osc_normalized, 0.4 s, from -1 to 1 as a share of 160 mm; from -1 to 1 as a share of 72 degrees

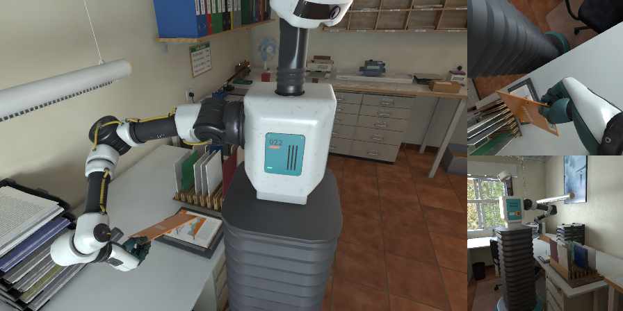R 119 -398 235, -94 0 -34, 29 50 -81, 0, tips 16 41 124, 22 54 126, 3 51 125, -12 48 121, -26 53 107. Base. Camera 588 18 864, -83 -21 -51, -23 97 -4

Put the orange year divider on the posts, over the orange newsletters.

[-0.392, -0.125, -0.283, -0.025, 0.172, -0.288, 1.00, 0.000, 0.000, 0.000, 0.000, 0.000, 0.000, 0.000, 0.000, 0.000, 0.000, 0.000, 0.000, 0.000, 0.000, 0.000, 0.000, 0.000, 0.000]
